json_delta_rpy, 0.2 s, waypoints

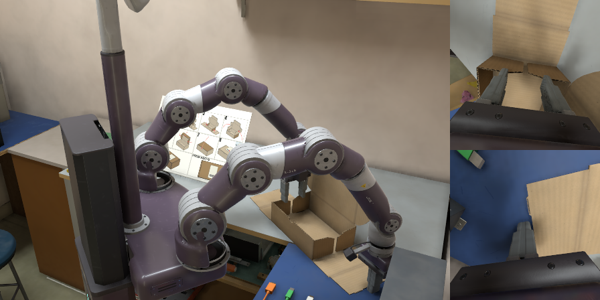R 492 -337 12, 1 -1 -100, -1 100 -1, 0. L 494 57 84, 0 1 -100, 100 0 0, 59. Camera -271 -989 874, 40 81 -44, 90 -44 -1

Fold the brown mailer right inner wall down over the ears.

{"right": {"position": {"x": 1.1, "y": 8.0, "z": -0.8}, "rotation": {"roll": 0.2, "pitch": 0.0, "yaw": -0.5}}, "left": {"position": {"x": -1.9, "y": 0.3, "z": -9.7}, "rotation": {"roll": -0.2, "pitch": 0.4, "yaw": 0.1}, "grip": 0.63}}
